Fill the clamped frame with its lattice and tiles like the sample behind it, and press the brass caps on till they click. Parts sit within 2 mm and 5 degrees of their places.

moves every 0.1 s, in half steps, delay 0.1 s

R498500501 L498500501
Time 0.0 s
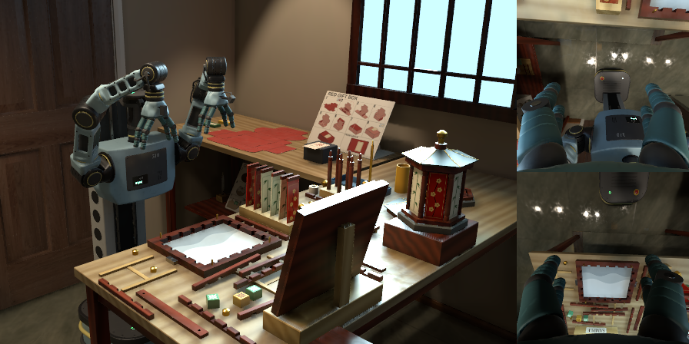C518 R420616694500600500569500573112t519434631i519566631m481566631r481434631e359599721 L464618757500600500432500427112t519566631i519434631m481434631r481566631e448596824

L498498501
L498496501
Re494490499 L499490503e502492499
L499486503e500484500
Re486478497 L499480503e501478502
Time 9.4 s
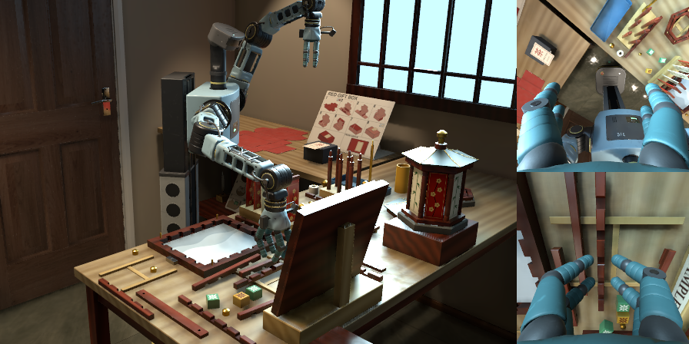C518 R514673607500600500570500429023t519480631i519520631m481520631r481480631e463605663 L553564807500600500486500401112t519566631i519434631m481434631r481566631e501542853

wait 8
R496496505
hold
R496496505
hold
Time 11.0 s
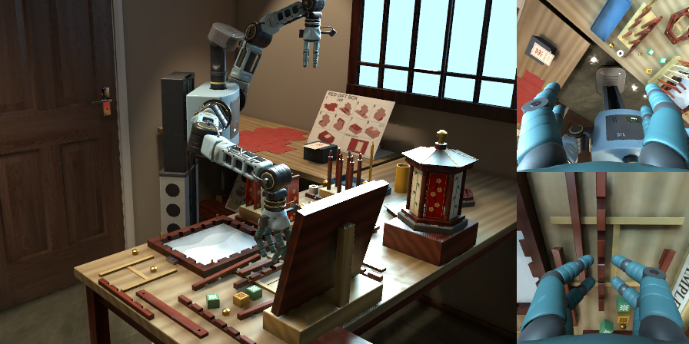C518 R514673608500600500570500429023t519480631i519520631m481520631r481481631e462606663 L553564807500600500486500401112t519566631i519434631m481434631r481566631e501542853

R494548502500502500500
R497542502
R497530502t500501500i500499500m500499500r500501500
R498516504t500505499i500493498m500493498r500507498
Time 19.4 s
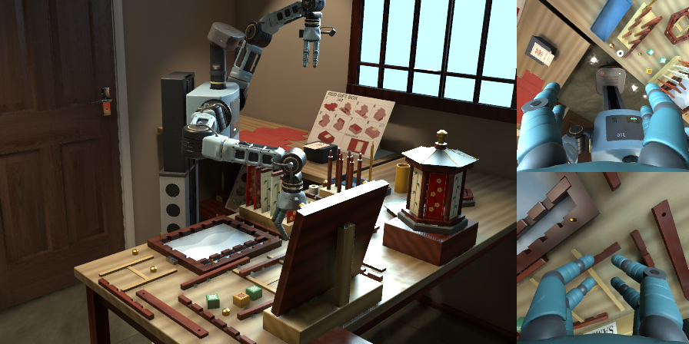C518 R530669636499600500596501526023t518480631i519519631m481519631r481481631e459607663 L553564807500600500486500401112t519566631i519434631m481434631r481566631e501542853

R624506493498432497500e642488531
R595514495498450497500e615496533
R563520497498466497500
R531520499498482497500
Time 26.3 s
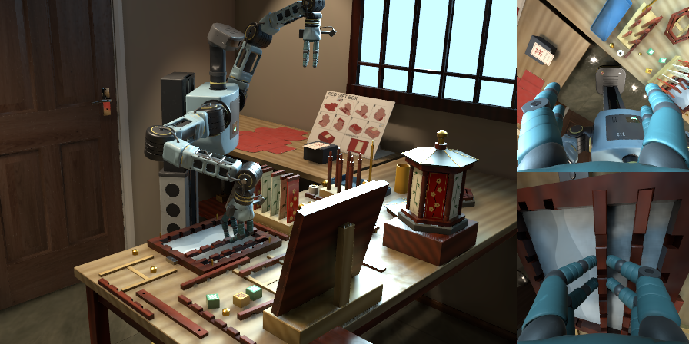C518 R485681654482597517566525429008t518486630i519511629m481511629r481487630e427612672 L553564807500600500486500401112t519566631i519434631m481434631r481566631e502543852

R491506508469500470500e430512553
R493508507476500478500
R494508506487500487500t500509496i500486493m500485493r500516492
R496508505t500503499i500495498m500495498r500506498
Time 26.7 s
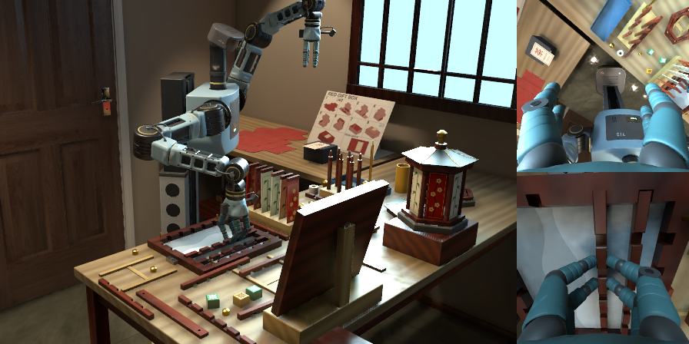C518 R484683655497600500568502427008t518487630i519511629m481512629r481487630e416613680 L553564807500600500486500401112t519566631i519434631m481434631r481566631e502543852

R498506504t500499500i500501500m500501500r500499500
Rt500497500i500503500m500503500r500497500
Rt500496500i500503500m500503500r500496500
hold
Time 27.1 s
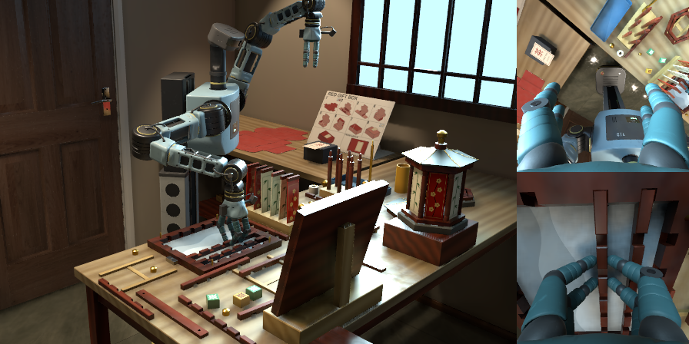C518 R484684655499600499568501427014t518484630i519514630m481515630r481485630e415613681 L553564807500600500486500401112t519566631i519434631m481434631r481566631e502543852

R498498501t500499500r500499500
Rt500499500i500503500m500502500r500498500
Rt500499501i500504501m500503501r500498501
Rt500498501m500503501r500498501
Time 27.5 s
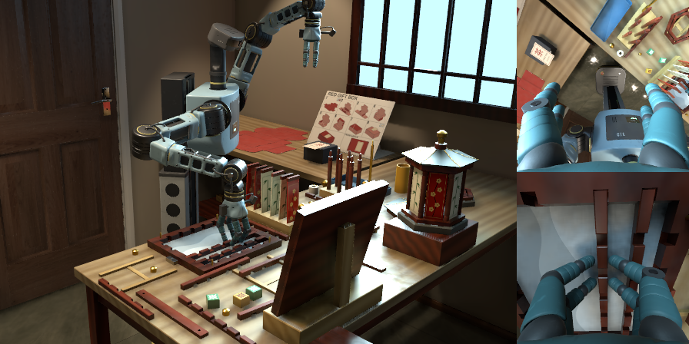C518 R484684655499600500568501427018t518482630i519516630m481517630r481482630e415613681 L553564807500600500486500401112t519566631i519434631m481434631r481566631e502543852

Rm500503501r500498501
hold
Ri500501500
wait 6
R498492501
R498482501t500494500i500506500m500506500r500494500
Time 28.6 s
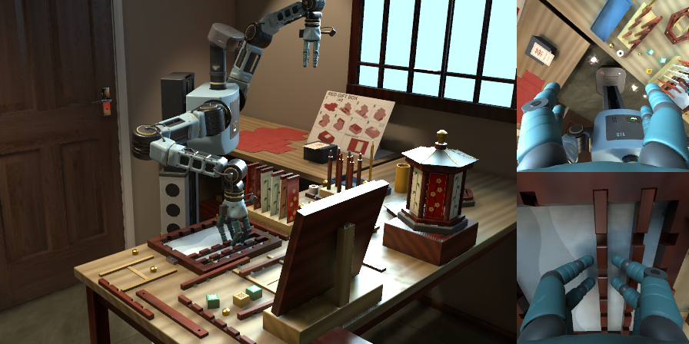C518 R484684655499600499568501427023t518480631i519520631m481520631r481480631e415613681 L553564807500600500486500401112t519566631i519434631m481434631r481566631e502543852

R498460501t500482500i500518500m500518500r500482500
R499436503500498500500t500478500i500522500m500522500r500478500
R503404508500496500500e496502505
R505380516500494500500i500510500
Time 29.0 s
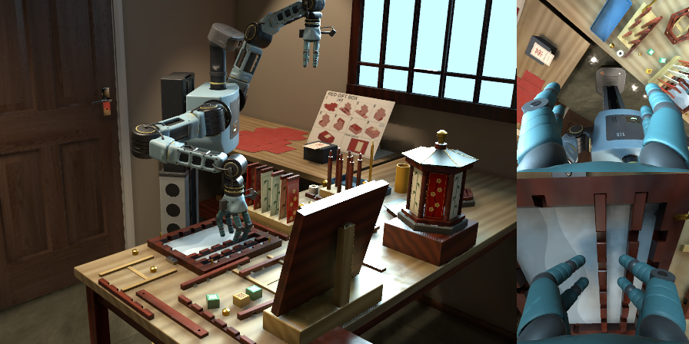C518 R484678655499600499569501427052t518465631i519533631m481533631r481467632e414613682 L553564807500600500486500401112t519566631i519434631m481434631r481566631e502543852

R510360529500492500500
R516352542500490500500e512470485
R526354565500488500500e518442481 Le501506497
R536362584500486500500e528422477
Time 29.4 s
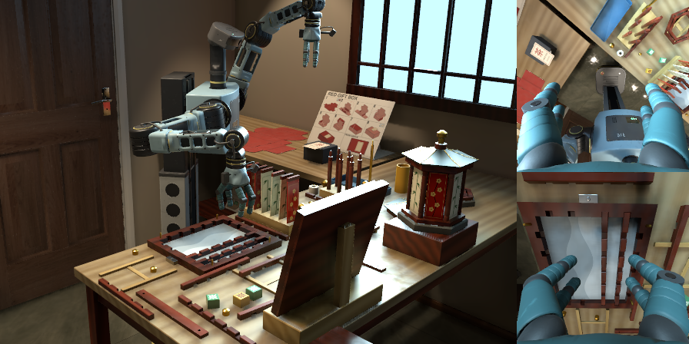C518 R486655658499600499571500430069t518457631i519543631m481542631r481458631e414611681 L553564807500600500486500401112t519566631i519434631m481434631r481566631e501542853

R545380605501486502500e538412475
R551398622503486501500e551428469
R558422636503484501500e577456454
R561440644504484499500e606488440
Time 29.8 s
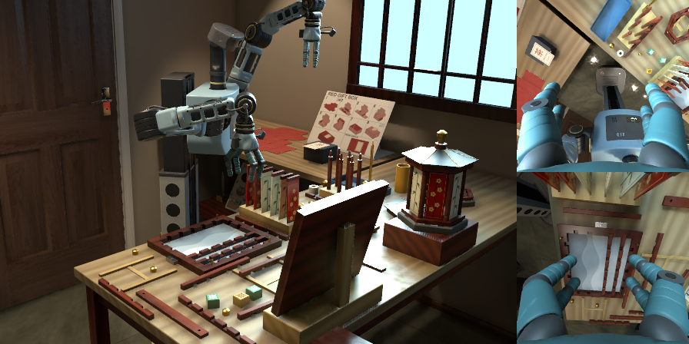C518 R493634674499600498577499436070t518457631i519543631m481543631r481458631e420598677 L553564807500600500486500401112t519566631i519434631m481434631r481566631e502543852

R563456650504484499500e648516430
R563470650504484499500
R559482645504486499500e715556455
R557492638504486499500e710542482 Le501500502
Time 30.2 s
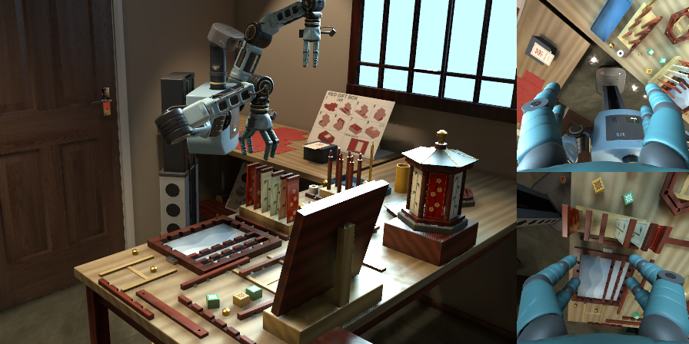C518 R504625699499600498583500444070t518457631i519543631m481543631r481458631e443598666 L553564807500600500486500401112t519566631i519434631m481434631r481566631e502543852

R557498638503486501500e701518514
R559504645502486499500e685486539
R561514651502486499500e667462558
R561528656502484499500e644444571
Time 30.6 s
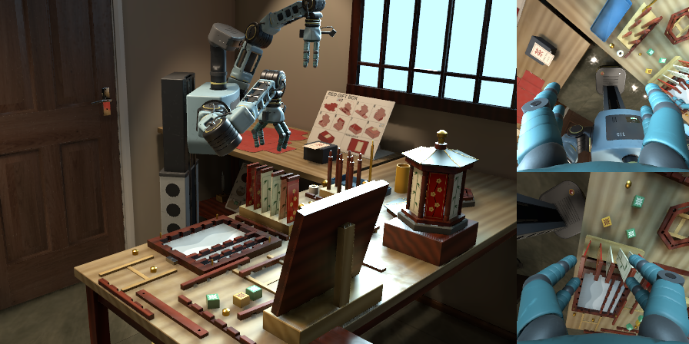C518 R515624722499600500587501451070t518457631i519543631m481543631r481458631e479603665 L553564807500600500486500401112t519566631i519434631m481434631r481566631e502543852

R561544651502484499500e629454580
R561560644501486497500e621474593
R556580633501486497500
R551598622502486496500
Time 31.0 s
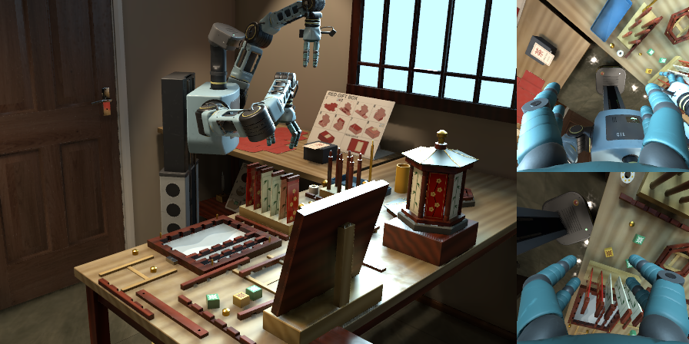C518 R526631748498600499591501459070t518457631i519543631m481543631r481458631e504596679 L553564807500600500486500401112t519566631i519434631m481434631r481566631e501543853

R542618604503488498500
R533634583503488498500
R522638560503490498500
R514634539502490496500
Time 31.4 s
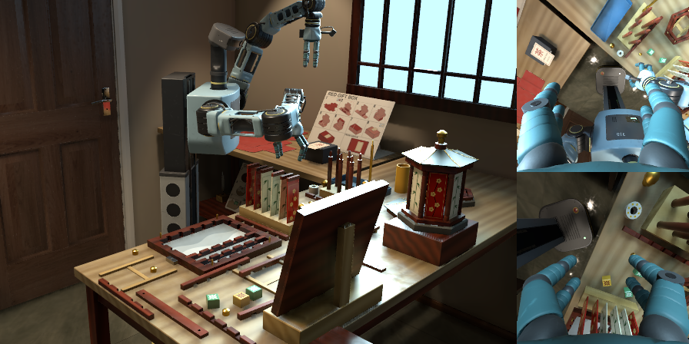C518 R535650767498600498594501465070t518457631i519543631m481543631r481458631e518602694 L553564807500600500486500401112t519566631i519434631m481434631r481566631e501543853

R505614523502492496500
R500590512
R498562504
R498538501
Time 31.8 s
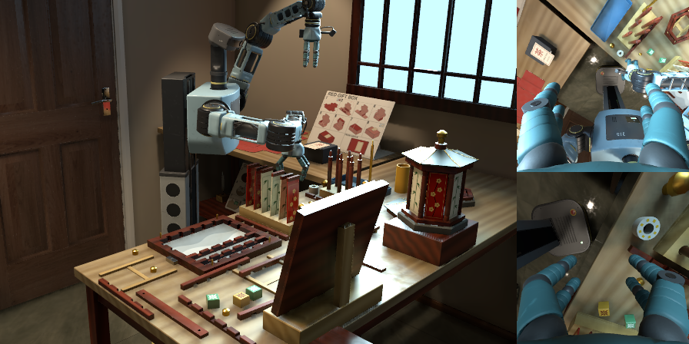C518 R537671772499600499595500470070t518457631i519543631m481543631r481458631e520612698 L553564807500600500486500401112t519566631i519434631m481434631r481566631e501543853

R498518501
hold
R498502501
hold
